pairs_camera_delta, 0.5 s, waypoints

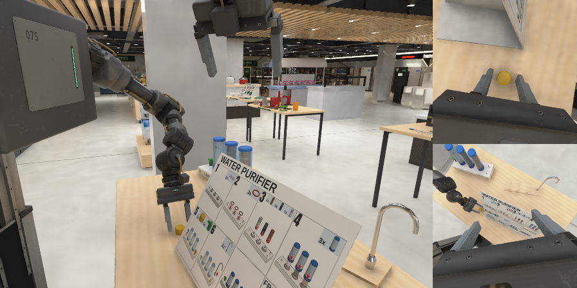R 46 -132 468, 22 71 66, 91 10 -41, 110. L -113 251 823, 18 96 -23, -94 10 -34, 49. Base. Camera 480, 0 -97 -26

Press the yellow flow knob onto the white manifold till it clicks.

R: position x=+0 y=+0 z=-1 rotation rx=+0.1 ry=+0.0 rz=-0.3 | L: position x=+0 y=+7 z=+2 rotation rx=-0.1 ry=+0.1 rz=+0.2 grip=-36 | base forward=+0 left=+0 turn_left=+0.0
